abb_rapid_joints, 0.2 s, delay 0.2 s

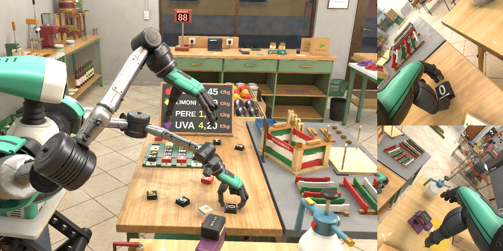R joints 123 35 -66 83 -101 107 -136, 516 -153 461, 0 0 -100, 100 0 0, 96, tips 15 -12 123, 21 106 124, 4 106 125, -13 107 122, -28 104 102. L joints 83 31 -83 71 56 -55 41, 675 133 30, 0 0 -100, -99 13 0, 46, tips 15 -16 124, 24 -77 125, 6 -78 125, -10 -41 65, -22 -39 59. Torso joints 249. Base. Camera 524 -1048 775, -1 94 -35, 100 2 2
T_ROB_R: MoveAbsJ [122.8,35.5,-65.7,83.4,-101.3,106.5,-135.7], vmax, fine, tool0;
T_ROB_R: g_MoveTo 96.0;
T_ROB_R: Set_thumb [14.9,-12.0,123.1];
T_ROB_R: Set_index [21.1,105.6,124.2];
T_ROB_R: Set_middle [3.9,106.3,125.3];
T_ROB_R: Set_ring [-12.5,106.7,121.6];
T_ROB_R: Set_little [-28.2,104.4,102.2];
T_ROB_L: MoveAbsJ [83.0,31.2,-83.5,71.1,55.8,-55.3,40.6], vmax, fine, tool0;
T_ROB_L: g_MoveTo 46.1;
T_ROB_L: Set_thumb [15.1,-16.4,123.8];
T_ROB_L: Set_index [23.8,-77.4,125.1];
T_ROB_L: Set_middle [6.5,-77.6,125.1];
T_ROB_L: Set_ring [-9.7,-40.7,65.4];
T_ROB_L: Set_little [-21.7,-39.3,59.3];
Set_torso [248.9];
Set_base [0.0,0.0,0.0];

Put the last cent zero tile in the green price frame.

T_ROB_L: MoveAbsJ [82.0,30.9,-83.7,70.6,54.9,-54.3,41.1], vmax, fine, tool0;
T_ROB_L: g_MoveTo 33.1;
T_ROB_L: Set_thumb [15.2,-22.1,124.2];
T_ROB_L: Set_index [23.4,-71.3,124.7];
T_ROB_L: Set_middle [6.5,-71.6,124.6];
T_ROB_L: Set_ring [-9.7,-39.7,66.4];
T_ROB_L: Set_little [-21.6,-39.3,59.4];
Set_base [0.2,-0.2,0.0];
